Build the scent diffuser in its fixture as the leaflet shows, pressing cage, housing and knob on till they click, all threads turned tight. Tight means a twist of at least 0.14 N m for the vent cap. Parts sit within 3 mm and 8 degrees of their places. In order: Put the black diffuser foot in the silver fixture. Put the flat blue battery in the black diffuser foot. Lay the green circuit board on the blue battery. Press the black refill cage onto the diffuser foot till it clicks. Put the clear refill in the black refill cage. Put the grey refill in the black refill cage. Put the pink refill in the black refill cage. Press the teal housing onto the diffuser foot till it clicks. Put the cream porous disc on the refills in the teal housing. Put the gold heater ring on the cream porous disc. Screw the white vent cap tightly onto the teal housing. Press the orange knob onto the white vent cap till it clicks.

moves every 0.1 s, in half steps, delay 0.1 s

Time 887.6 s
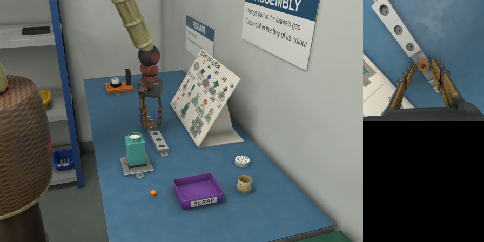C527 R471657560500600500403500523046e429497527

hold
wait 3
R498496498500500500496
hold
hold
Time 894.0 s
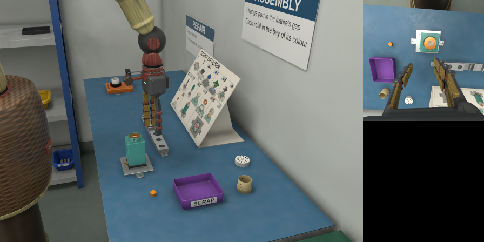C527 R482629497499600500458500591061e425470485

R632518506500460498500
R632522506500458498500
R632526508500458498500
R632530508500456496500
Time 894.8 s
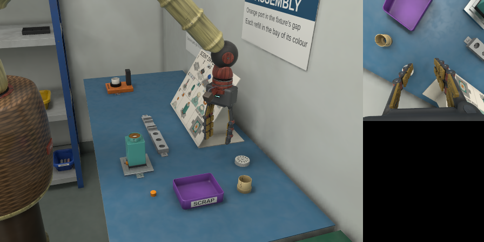C527 R536641501499600500416499554061e454502487

R590536505500478496500
R570532504500484496500
R544530503500490496500
R526526501
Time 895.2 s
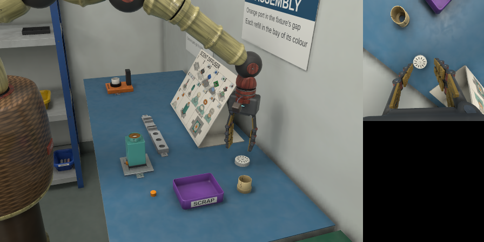C527 R553649502499600500409499541061e463523488

R510518498
R502508498
hold
hold
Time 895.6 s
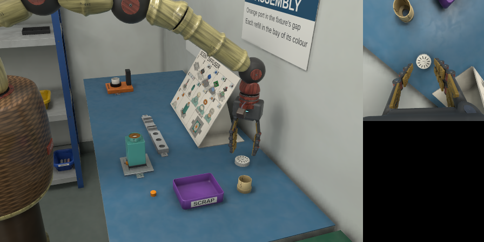C527 R556653502500600500408500540061e464530488

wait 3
R496496498
hold
hold
R494510498
R492526496
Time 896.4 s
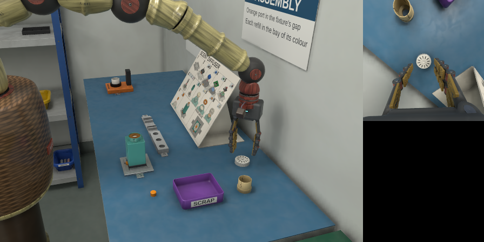C527 R556652502500600500408500540061e464530488

R492536496
R498532496
R498524498
R496518498
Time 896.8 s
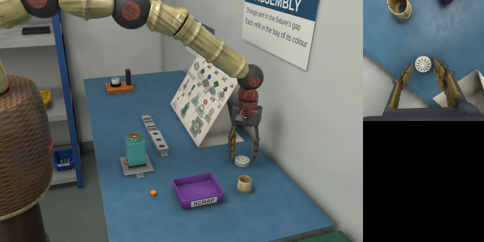C527 R555659502500600500408500540061e465535488

R496508498
R496502498
hold
hold
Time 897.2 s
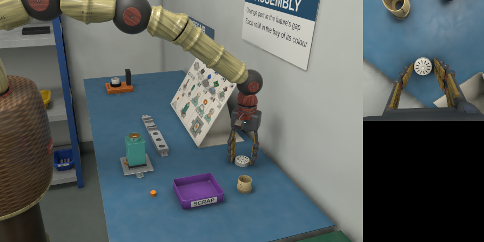C527 R555662502500600500408500540061e465537488

hold
R498496498500498500485
hold
R498496498
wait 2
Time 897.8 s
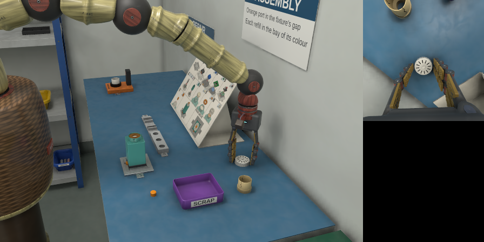C527 R556662502500600500408500539056e465538488

hold
hold
R496496498500500500495
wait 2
R494478498
R486460498
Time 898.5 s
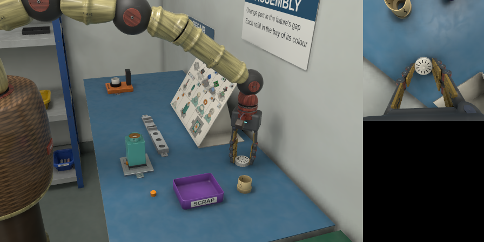C527 R556662502500600500408500539050e465538488

R470446497500490500500
R448450494500478502500
R424450494500462502500
R406444491500448502500
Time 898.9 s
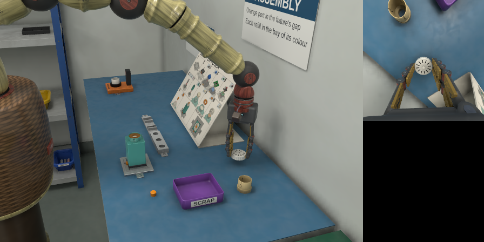C527 R549653501500600500405500530049e461520488

R386440490500432502500
R372438488500418502500
R364440490500408502500
R364444490500404504500
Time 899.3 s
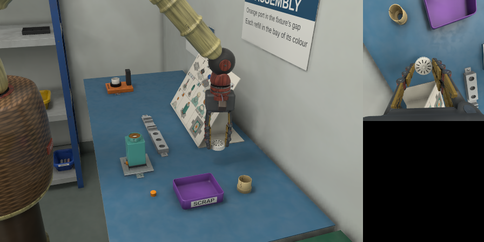C527 R529643500501600500401501489049e452501487

R362448489500402504500
R362452489500402504500
R360454489500404502500
R360458487498408502500
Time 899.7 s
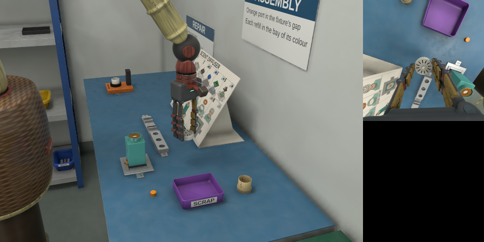C527 R499632498501600501435501424049e433477485

R366464488498418502500
R376474490500430504500
R398486493500448504500
R420498493500462502500
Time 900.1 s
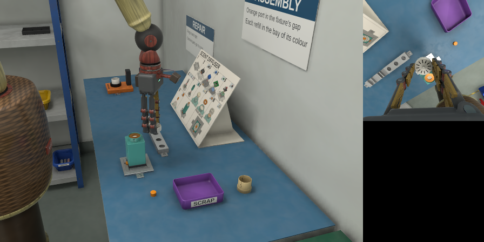C527 R476626496501600500478500402049e421467485

R446510494500476502500
R464520495500488502500
R484518497
R492510498
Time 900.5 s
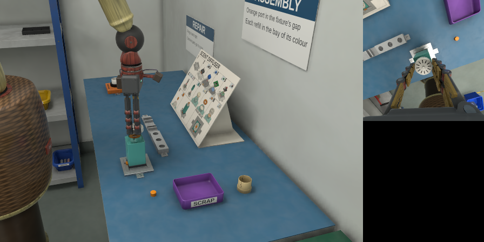C527 R463628495500600500497500400049e417465485

R498500498
hold
hold
R498502498
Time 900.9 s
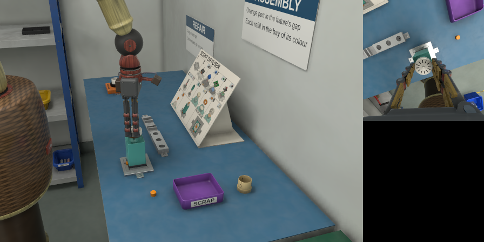C527 R463630495499600500497500400049e418466485

R500508496
hold
hold
hold
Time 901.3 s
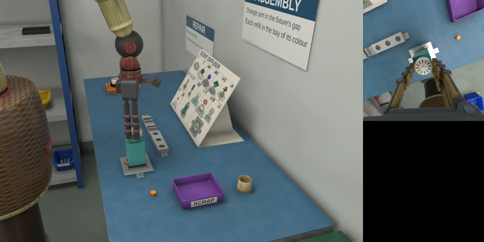C527 R463631495499600500497500400049e419467485

hold
R498500500
R498502500
R498504500
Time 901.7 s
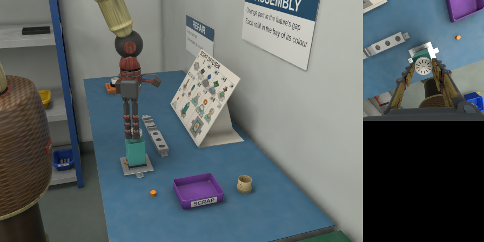C527 R463631495499600500497500400049e419467485

R498504498
R498504498
R498504498
R498504498
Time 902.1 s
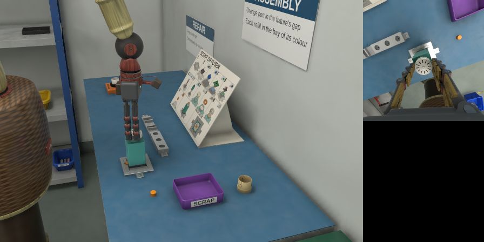C527 R463633495499600500497500400049e420468485

R498506498
R498504498500500498500
hold
hold
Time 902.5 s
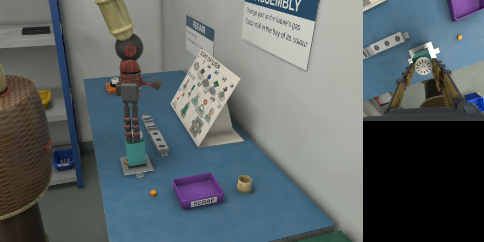C527 R463633495500600500497500400049e420469486

R498504498500522500500
R498502498500546500500
R498502498500572500500
R498502498500588500500
